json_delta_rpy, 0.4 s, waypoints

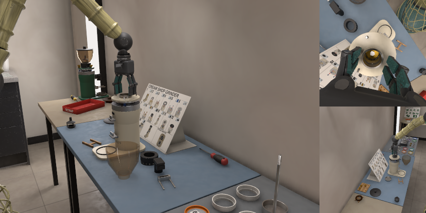R 541 -564 296, 0 0 -100, 2 100 0, 70. Base. Camera -569 -1347 594, 85 46 -27, 47 -88 -1

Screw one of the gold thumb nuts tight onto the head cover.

{"arm": {"position": {"x": 62.3, "y": 39.4, "z": 29.2}, "rotation": {"roll": 0.0, "pitch": 0.0, "yaw": 11.7}, "grip": 0.55}, "base": {"forward": 0.1, "left": 0.0, "turn_left": 0.0}}
